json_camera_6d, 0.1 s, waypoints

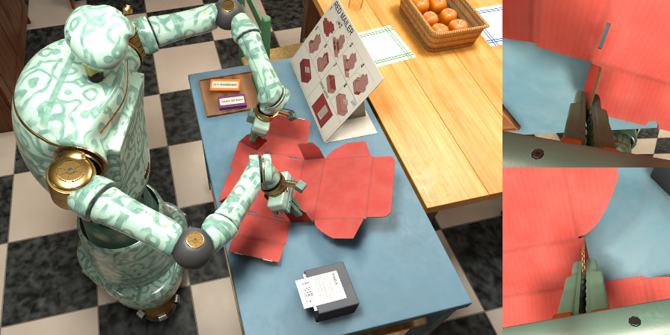R 134 126 1306, 53 58 62, -19 79 -58, 3. L 8 -99 1468, -27 51 81, -18 80 -57, 4. Base. Camera 1213, -1 -58 -82
{"right": {"position": [0.134, 0.126, 1.306], "rotation": [0.827, -0.186, -0.531, -0.194, 0.792, -0.579], "gripper": 0.003}, "left": {"position": [0.008, -0.099, 1.468], "rotation": [0.945, 0.303, 0.124, -0.184, 0.804, -0.566], "gripper": 0.004}, "base": [0.000, 0.000, 0.000]}

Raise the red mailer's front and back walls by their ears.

{"right": {"position": [0.098, 0.121, 1.319], "rotation": [0.921, -0.082, -0.381, -0.166, 0.803, -0.572], "gripper": 0.000}, "left": {"position": [0.042, -0.089, 1.469], "rotation": [0.984, 0.174, -0.031, -0.160, 0.803, -0.574], "gripper": 0.000}, "base": [0.000, 0.000, 0.000]}
